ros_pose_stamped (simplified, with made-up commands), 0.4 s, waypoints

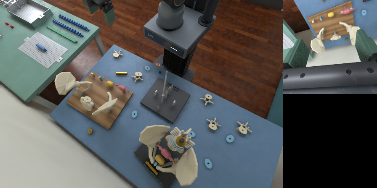R 418 -101 490, 0 0 -100, 0 100 0, 94. Base. Camera 696 382 868, -26 -31 -91, -65 76 -7
pose: {position: {x: 0.4178, y: -0.1006, z: 0.4897}, orientation: {x: 0.000, y: 1.000, z: 0.000, w: 0.000}}
gripper: {position: 0.0940}
base: {forward: 0.0000, left: 0.0000, turn_left: 0.000}

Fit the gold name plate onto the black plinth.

pose: {position: {x: 0.4236, y: -0.1109, z: 0.4154}, orientation: {x: 0.075, y: 0.994, z: 0.035, w: -0.070}}
gripper: {position: 0.0540}
